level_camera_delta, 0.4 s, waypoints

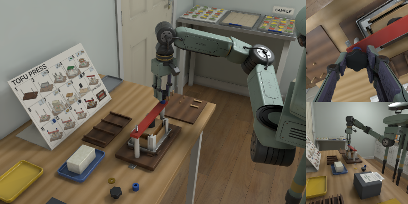R 48 625 1043, 0 100 0, -83 0 -55, 35. Base. Camera 802, 1 54 84, 100 -1 0

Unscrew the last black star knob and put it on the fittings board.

R499500500500428500512 B500500500
